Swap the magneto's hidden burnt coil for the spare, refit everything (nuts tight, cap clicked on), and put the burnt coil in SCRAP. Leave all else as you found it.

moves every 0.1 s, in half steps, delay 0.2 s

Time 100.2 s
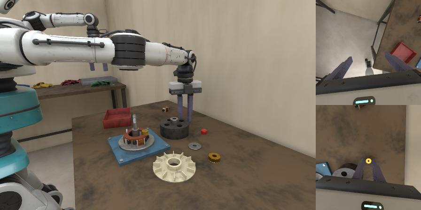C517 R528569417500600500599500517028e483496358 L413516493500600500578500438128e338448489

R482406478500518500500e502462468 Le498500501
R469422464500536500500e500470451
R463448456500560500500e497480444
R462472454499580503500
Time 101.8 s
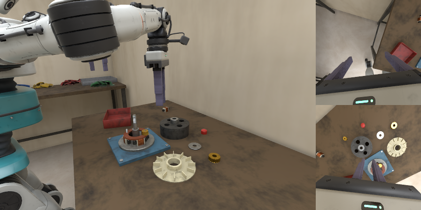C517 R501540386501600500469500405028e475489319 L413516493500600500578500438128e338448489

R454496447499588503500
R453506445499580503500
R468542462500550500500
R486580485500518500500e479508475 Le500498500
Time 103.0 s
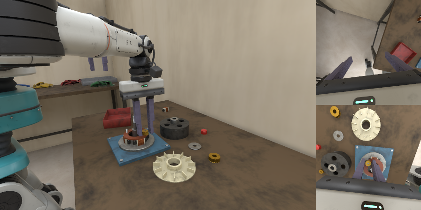C517 R488561372500600500409500457028e462490301 L413516493500600500578500438128e338448489

hold
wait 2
R501498502500454500500
R504498503500406500500
R502498504500390500500
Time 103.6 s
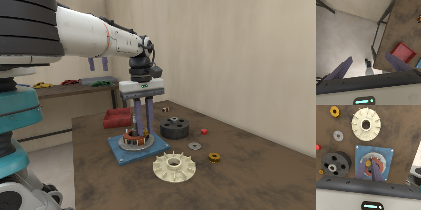C517 R488561372500600500411500454021e462490301 L413516493500600500578500438128e338448489

R502498504500390500500
R502498504500390500500
R500498504500390500500
R500498504500390500500
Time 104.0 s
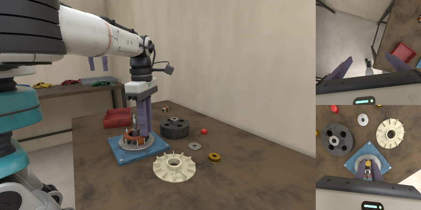C517 R489561372500600500474500404021e463489302 L413516492500600500578500438128e338448489

R499498503500398500510e505504502
R499498503500438500507
R500498500500486500500
R502498499500542500500
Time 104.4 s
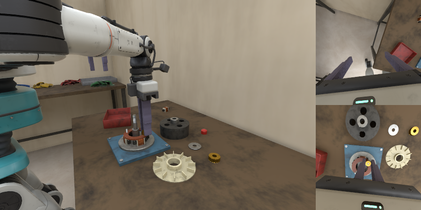C517 R489561373500600500548500412021e463489302 L413516493500600500578500438128e338448489

R501498497500588500500
R500500496500606500500
R500502496500608500500
R498500496501610502500
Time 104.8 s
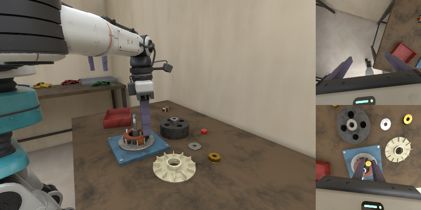C517 R489560373500600500519500402028e463489302 L413516493500600500578500438128e338448489

R498500496501610502500e496506497 Le501500502
R498500496500608500500
R499500498500602500472
R496502497500564500500
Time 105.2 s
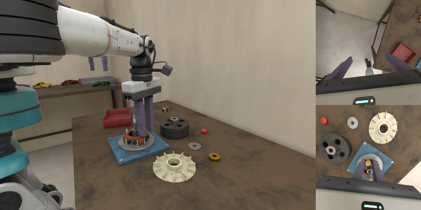C517 R489560372500600500433500426028e462490301 L413516493500600500578500438128e338448489

R498500501500516500500
R501500502500458500500
R502500504500412500500
R502500504500392500500
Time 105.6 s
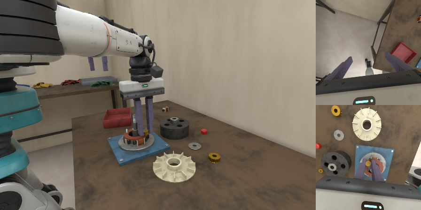C517 R488561371500600500413500451021e462490301 L413516492500600500578500438128e338448490

R502500504500390500500
R500500504500390500500
R500500504500390500500e505504502
R500500504500390500500
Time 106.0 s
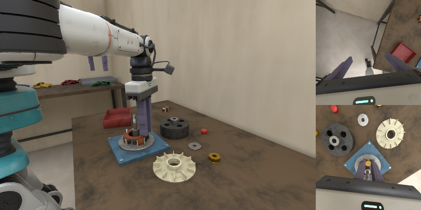C517 R489561372500600500474500404021e463489302 L413516492500600500578500438128e338448490

R499500503500398500510
R499500503500438500507
R500500500500486500500
R501500497500544500500
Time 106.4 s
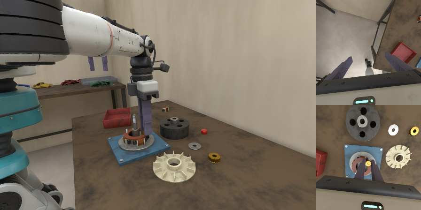C517 R489561373500600500548500412022e463489302 L413516493500600500578500438128e338449490

R501500497500588500500
R501500497500606500500
R500500496500608500500e496506497 Le501500502
R498500496500608500500
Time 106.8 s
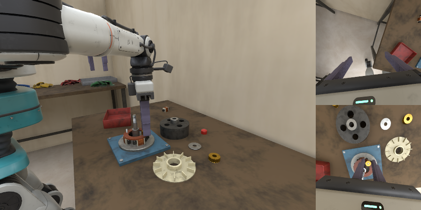C517 R489561373500600500509500400028e463489302 L413516492500600500578500438128e338449490

R498498496500610500500
R498500496500610500500
R498500496500602500472
R497500499500564500500
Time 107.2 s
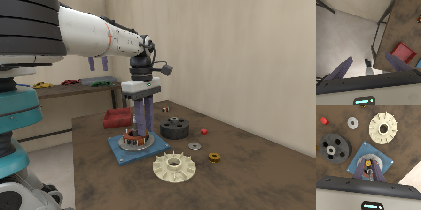C517 R489560372500600500433500426028e463490302 L413516493500600500578500438128e338449490

R498500501500516500500
R501500502500458500500
R504500503500412500500
R502500504500392500500
